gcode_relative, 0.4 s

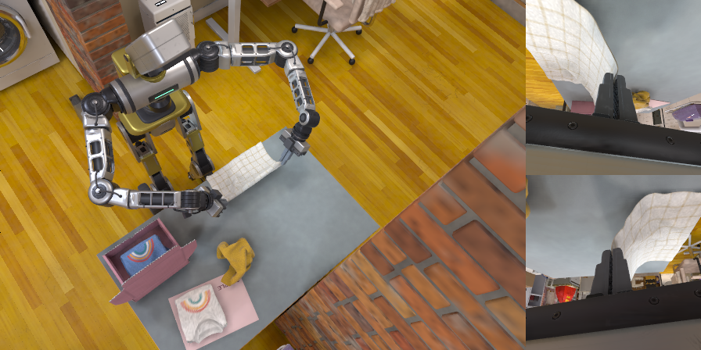R 515 -6 126, 6 57 -82, -99 -8 -13, 1. L 491 284 120, 15 -56 -82, 99 8 13, 3. Base. Camera 971 -295 1546, -30 30 -90, 57 82 8

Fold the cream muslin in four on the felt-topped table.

T1 G91 G1 X2.0 Y0.4 Z-3.9 A0.2 B-0.7 C-0.1 S0.0
T2 G91 G1 X1.7 Y-0.3 Z-4.3 A0.5 B-1.0 C0.1 S5.5
